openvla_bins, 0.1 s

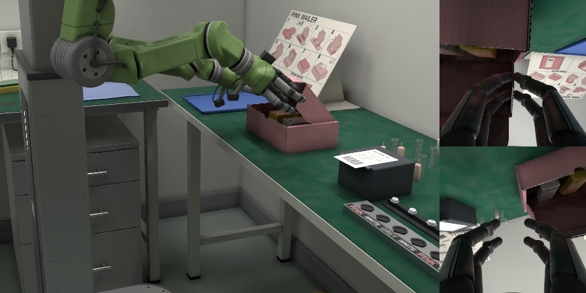R 171 -115 1486, 75 47 47, -20 -51 83, 40, tips 19 -28 146, 18 28 147, -18 28 147, -18 -28 147. L 125 -168 1747, 85 20 48, -43 -27 86, 0, tips 19 7 146, 18 -7 146, -18 -8 147, -18 6 146. Base. Camera 1281, 2 -95 -32

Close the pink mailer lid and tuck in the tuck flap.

125 120 125 130 131 151 91 128 128 128 128 128 128 128 128 128 128 128 128 128 128 128 128 128 128 0 128 128 128 128 128 128 128 128 128 128 128 128 128 128 128
